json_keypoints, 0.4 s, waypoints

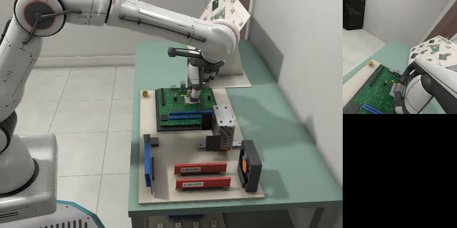R 637 105 53, -10 7 -99, 22 97 4, 17, tips 25 39 154, 25 91 156, 9 64 89, -14 61 80, -31 59 73. Base. Camera 346 -788 644, 20 79 -58, 97 -24 0
{"arm": {"points": [649.4, 97.0, 172.2, 633.2, 86.8, 52.3, 641.4, 123.2, 53.9], "thumb": [24.6, 39.1, 154.4], "index": [24.8, 91.0, 156.3], "middle": [8.7, 64.4, 88.9], "ring": [-14.1, 60.6, 79.7], "little": [-31.0, 59.1, 72.6]}, "base": [0.0, 0.0, 0.000]}

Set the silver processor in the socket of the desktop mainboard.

{"arm": {"points": [650.7, 96.4, 162.7, 635.2, 95.1, 43.2, 639.6, 116.4, 44.4], "thumb": [25.0, 45.2, 152.3], "index": [25.3, 85.9, 153.7], "middle": [8.7, 64.4, 88.8], "ring": [-14.8, 60.5, 80.1], "little": [-30.5, 59.1, 72.6]}, "base": [-0.1, 0.0, 0.000]}
